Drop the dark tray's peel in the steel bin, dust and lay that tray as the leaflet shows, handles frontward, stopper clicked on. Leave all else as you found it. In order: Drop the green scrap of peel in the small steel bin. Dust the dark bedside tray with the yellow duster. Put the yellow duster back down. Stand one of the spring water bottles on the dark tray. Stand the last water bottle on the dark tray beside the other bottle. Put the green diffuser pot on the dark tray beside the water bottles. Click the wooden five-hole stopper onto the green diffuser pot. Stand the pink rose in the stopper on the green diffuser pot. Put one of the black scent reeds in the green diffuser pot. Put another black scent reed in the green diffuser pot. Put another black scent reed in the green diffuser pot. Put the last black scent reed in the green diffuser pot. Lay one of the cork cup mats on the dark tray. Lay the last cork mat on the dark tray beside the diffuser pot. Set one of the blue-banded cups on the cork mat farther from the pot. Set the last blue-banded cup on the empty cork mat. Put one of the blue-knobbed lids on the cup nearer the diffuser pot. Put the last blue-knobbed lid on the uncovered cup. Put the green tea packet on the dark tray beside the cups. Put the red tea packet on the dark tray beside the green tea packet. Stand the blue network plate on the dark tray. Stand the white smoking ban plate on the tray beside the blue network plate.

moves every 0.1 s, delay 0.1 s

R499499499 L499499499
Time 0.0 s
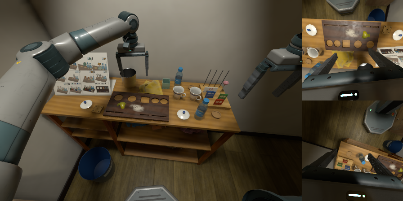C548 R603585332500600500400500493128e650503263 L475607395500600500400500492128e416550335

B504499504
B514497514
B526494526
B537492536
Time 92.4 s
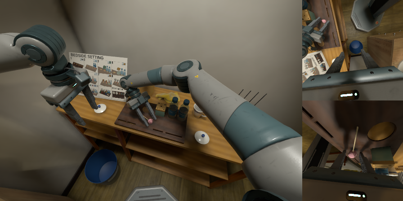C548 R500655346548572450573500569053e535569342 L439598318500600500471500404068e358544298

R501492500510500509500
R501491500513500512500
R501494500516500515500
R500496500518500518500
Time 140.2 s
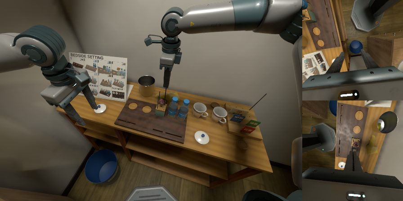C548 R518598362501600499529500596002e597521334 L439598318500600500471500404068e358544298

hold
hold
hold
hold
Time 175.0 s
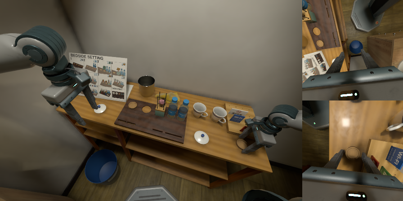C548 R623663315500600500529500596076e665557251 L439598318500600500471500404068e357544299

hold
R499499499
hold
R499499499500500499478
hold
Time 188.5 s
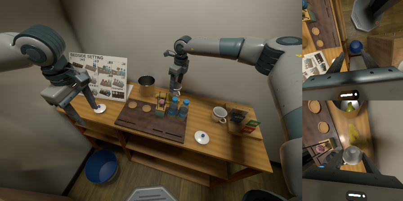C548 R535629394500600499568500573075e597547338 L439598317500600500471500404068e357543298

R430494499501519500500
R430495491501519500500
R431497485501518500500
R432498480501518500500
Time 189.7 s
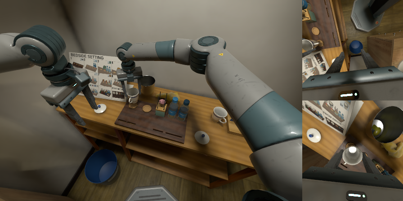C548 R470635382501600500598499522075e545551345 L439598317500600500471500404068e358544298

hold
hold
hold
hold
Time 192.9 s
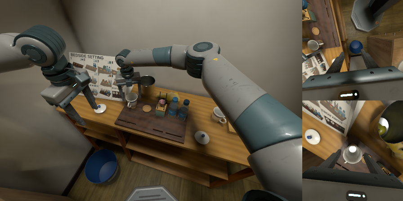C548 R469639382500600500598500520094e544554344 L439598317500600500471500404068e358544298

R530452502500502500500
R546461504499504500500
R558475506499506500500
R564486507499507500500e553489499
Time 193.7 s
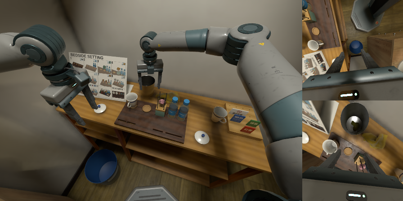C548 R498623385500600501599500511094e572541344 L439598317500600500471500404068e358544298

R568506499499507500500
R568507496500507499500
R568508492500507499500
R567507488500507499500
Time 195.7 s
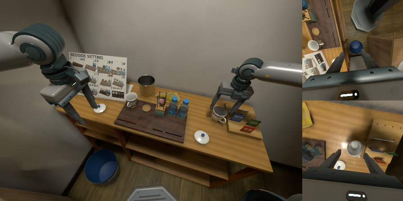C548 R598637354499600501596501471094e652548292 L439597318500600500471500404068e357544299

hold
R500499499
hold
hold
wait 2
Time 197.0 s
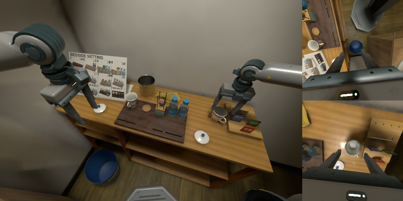C548 R600637353500600500596500471094e653549290 L439597318500600500471500404068e357544299

R503508511500502500500
R503518511
R502526508500502500500
R501527503e495506509
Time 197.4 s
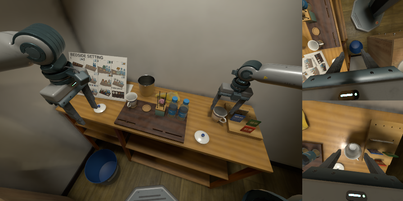C548 R601641356500600500595500469094e652549292 L439597318500600500471500404068e357544299

R500522501
R500513499
hold
hold
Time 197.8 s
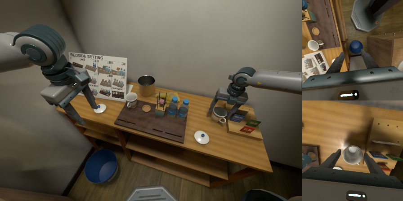C548 R601649357500600500595500468094e650552294 L439598318500600500471500404068e357544299

hold
hold
R499498499500500500478
hold
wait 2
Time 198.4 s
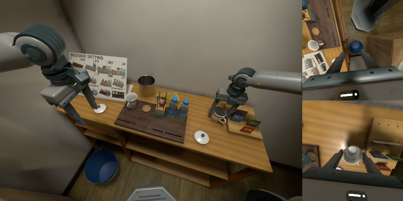C548 R601649357500600500595500468075e651552294 L439598318500600500471500404068e357544299

R500493500
R499482500500500500496
R496466500
R491451500500501500500
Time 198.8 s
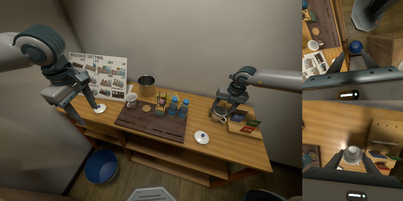C548 R601647357500600500595500468075e651552294 L439598318500600500471500404068e357544298

R483442501500503500500
R474438503500505500500e492478511
R465441504500507500500e486475519
R457445506500509500500e480473526
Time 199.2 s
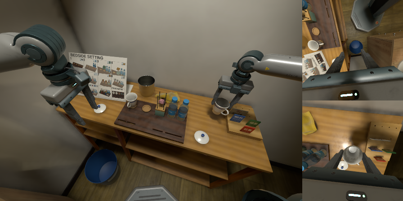C548 R596630358500600500594500465075e650546294 L439598318500600500471500404068e357544299

R451451506500509500500
R446455507500509500500
R443459507500509500500
R440464508500509500500
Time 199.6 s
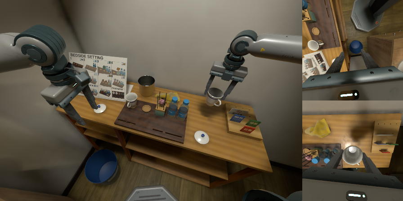C548 R581613360500600500590500456075e644538303 L439598318500600500471500404068e357544298

R438467509500509500500
R437471509500509500500e455477538
R436474509500509500500e453477536
R435477509500510501500e449479535
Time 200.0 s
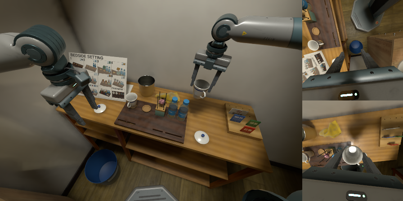C548 R561602363500600500585500447075e631530315 L439598318500600500471500404068e357544298

R434480509500510501500e447481533
R433483509500509501500
R432485509500509500500
R432488509501509500500
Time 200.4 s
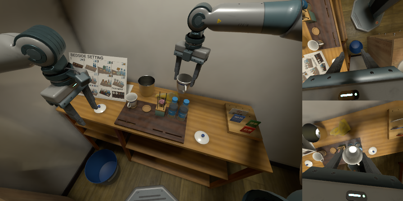C548 R539596367500600500578500437075e614523326 L439598318500600500471500404068e357544298

R432493509501509500500
R433499509501509501500
R435508509500509501500
R438520509500509501500
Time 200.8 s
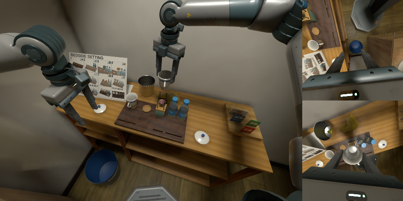C548 R517593370500600500571500430075e594520335 L439598318500600500471500404068e358544298

R445533508501509500500
R456546506501508500500
R469556504501507500500
R481563502e477536511
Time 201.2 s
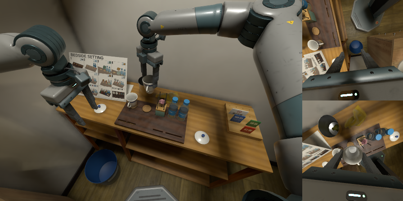C548 R496605374501600500562499422075e575525341 L439598318500600500471500404068e358544298

R491565501e485537509
R497566500e491538507
R500559499e492536506
R501548499e494530504
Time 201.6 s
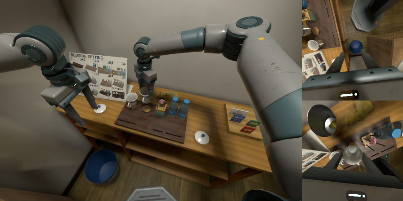C548 R492627374500600500560500420075e569537344 L439598317500600500471500404068e358544298

R501532499
R501517498
hold
hold
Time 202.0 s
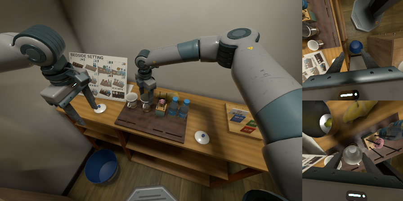C548 R492638374500600500560500420075e568544345 L439598317500600500471500404068e358544298

hold
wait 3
R502498499
R503498499
hold
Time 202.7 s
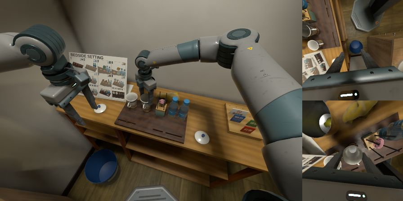C548 R492638374500600500560500420075e568545345 L439598317500600500471500404068e358544298

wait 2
R501499499
R501501499
R500504499
R500505499
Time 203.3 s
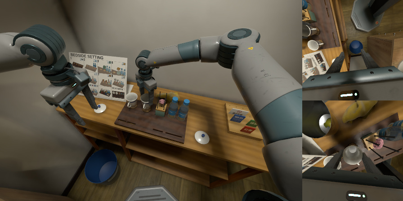C548 R492638374500600500560500420075e568545345 L439598317500600500471500404068e358544298

R500506499
R501506499
R501506499500500501500
R501506499
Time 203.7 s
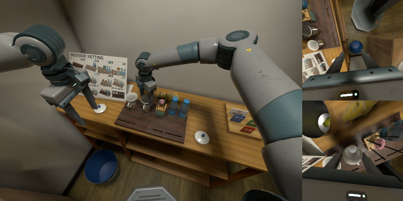C548 R492641374500600500560500420075e568546345 L439598317500600500471500404068e358544298

R501506499
R501504499
hold
hold
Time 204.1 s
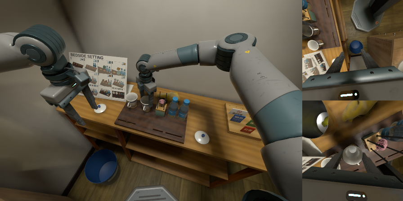C548 R492643374500600500560500420075e568548345 L439598317500600500471500404068e358544298

hold
R501500499500500500511
hold
hold
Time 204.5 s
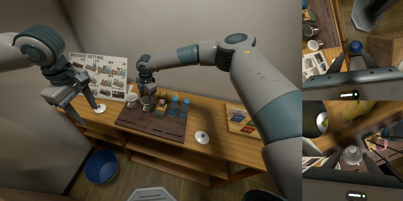C548 R492643374500600500560500420086e568548345 L439598318500600500471500404068e358544298

hold
R501497499
R501489499
R501478498
R501462495
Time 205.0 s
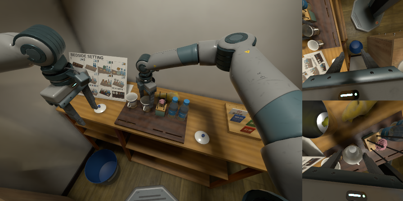C548 R492642374500600500560500420086e568547345 L439598317500600500471500404068e358544298

R502452489
R504455473500499500500
R506466458
R513484446500498500500
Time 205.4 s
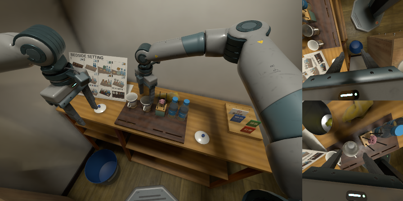C548 R493628369499600500561501421086e571539344 L439598317500600500471500404068e358544298

R521498443500498500500e525488494
R533508447499498500500
R543513454499498500500
R551515461499498500500
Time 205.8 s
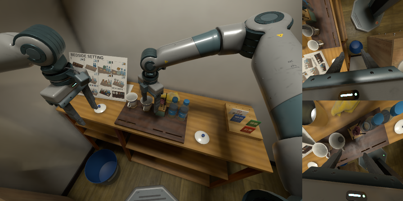C548 R500627352499600501563501422086e579534342 L439598318500600500471500404068e358544298

R556517466499498500500
R558517470499498500500
R559516473499498499500e553509481
R560516476499498499500e552508478
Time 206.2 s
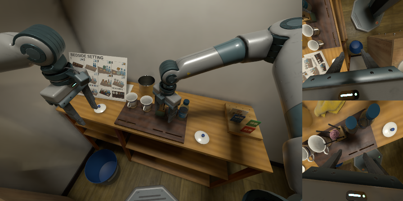C548 R515632342499600501564501423086e596536338 L439598318500600500471500404068e357544298

R560516477e555509474
R560516477500498500500e554511470
R560516477500498500500e555512466
R560516478e554514462
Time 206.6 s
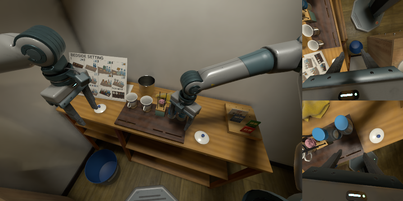C548 R535638335499600500566501425086e614539329 L439598318500600500471500404068e357544298

R560517478499498499500e554513459
R559519478e550514457
R555519479500498499500
R544518483e536519462
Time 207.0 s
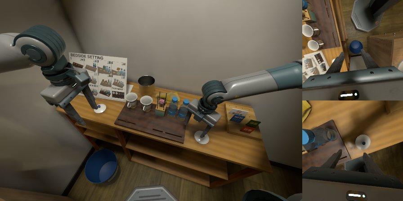C548 R557645327499600500568500426086e633543316 L439598318500600500471500404068e357544298

R532516487e528522469
R519510493
hold
R502501499
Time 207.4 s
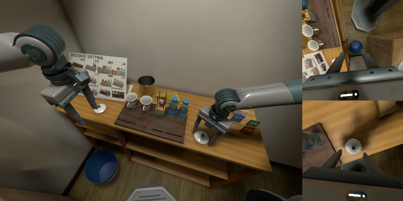C548 R567649323500600500568500427086e644550304 L439598318500600500471500404068e357544299

R500500499
hold
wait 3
R498499499
hold
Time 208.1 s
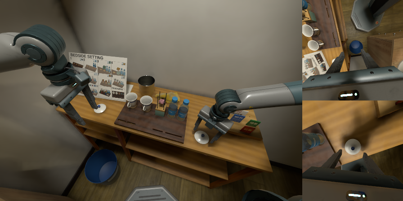C548 R568650323500600500568500427086e644550304 L439598318500600500471500404068e357544299

hold
hold
hold
R504503503500500500460
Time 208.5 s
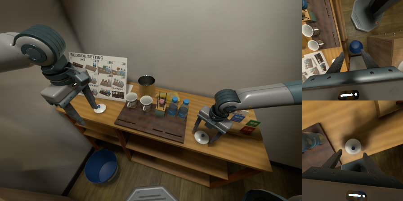C548 R568650323500600500568500427086e644550304 L439598318500600500471500404068e357544299

R507507506500500500460
R509515508500500500464
R507520506
R504521503
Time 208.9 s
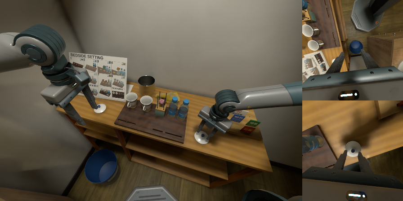C548 R570653325500600500568500427035e645551303 L439598318500600500471500404068e357544299

R502517501
R500510500
hold
R500501499
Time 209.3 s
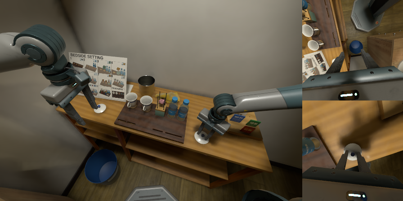C548 R571658326500600500568500427035e644554304 L439598318500600500471500404068e357544299

hold
hold
R500499499500500500477
hold
hold
